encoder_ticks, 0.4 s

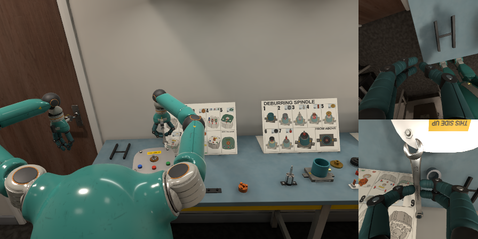R joints 102 32 -63 50 84 -97 -61, 628 -101 161, 2 1 -100, -17 98 1, 7, tips 0 -14 130, 12 11 131, -12 10 131. L joints 113 90 -84 107 -71 91 -67, 440 334 233, 0 0 -100, -31 -95 0, 3, tips 0 10 146, 12 -9 147, -12 -10 147. Torso joints 454. Base. Camera -464 -270 828, 89 6 -46, 4 -100 -6
3213,2416,1330,2621,3005,945,1356,7,0,-14,130,12,11,131,-12,10,131,3330,3077,1089,3270,1239,3086,1287,3,0,10,146,12,-9,147,-12,-10,147,454,0,0,2048

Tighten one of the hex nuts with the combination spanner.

3194,2408,1327,2622,2993,965,1358,0,0,-5,125,12,4,128,-12,2,127,3329,3078,1089,3269,1239,3085,1286,2,0,10,146,12,-10,146,-12,-9,147,454,0,0,2048
